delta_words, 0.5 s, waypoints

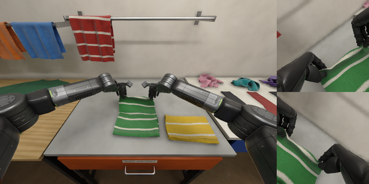R 84 426 515, -13 99 10, -11 -12 99, 0, tips 17 37 126, 23 52 126, 4 48 126, -12 47 122, -27 49 109. L -93 426 521, 13 99 10, -13 12 -98, 1, tips 14 -37 125, 21 -54 126, 3 -53 126, -12 -47 121, -27 -49 109. Base. Head 0 30. Camera 681, 0 60 80, 100 0 0

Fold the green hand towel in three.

R left 1 up 33 near 51 tipaway 8t502534484i496481491m501490494l500501500 L left 1 up 33 near 47 tipaway 8 close 1t503478492i499514495m501507497r500500500l500500500 B500500500
